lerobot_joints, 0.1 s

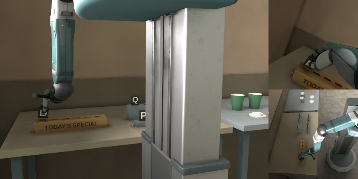R joints 74 93 80 -61 20, 256 -591 900, 34 -44 -83, -3 -89 46, 5, tips 15 35 124, 20 55 125, 4 55 125. Torso joints 935. Base. Camera 202 586 1153, -29 -95 -14, -96 30 0
{"j1.pos": 74.0, "j2.pos": 93.1, "j3.pos": 80.0, "j4.pos": -60.6, "j5.pos": 20.1, "grip.pos": 5, "thumb_x.pos": 14.8, "thumb_y.pos": 34.7, "thumb_z.pos": 124.1, "index_x.pos": 20.5, "index_y.pos": 54.8, "index_z.pos": 125.2, "middle_x.pos": 3.8, "middle_y.pos": 54.8, "middle_z.pos": 125.2, "t1.pos": 935.3, "forward.pos": 0.0, "left.pos": 0.0, "turn_left.pos": 0.0}

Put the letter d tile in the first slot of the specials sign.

{"j1.pos": 74.1, "j2.pos": 91.1, "j3.pos": 79.9, "j4.pos": -53.9, "j5.pos": 20.3, "grip.pos": 0, "thumb_x.pos": 16.3, "thumb_y.pos": 50.9, "thumb_z.pos": 118.6, "index_x.pos": 20.3, "index_y.pos": 45.3, "index_z.pos": 121.7, "middle_x.pos": 4.1, "middle_y.pos": 50.3, "middle_z.pos": 123.3, "t1.pos": 935.3, "forward.pos": 0.1, "left.pos": 0.0, "turn_left.pos": 0.0}
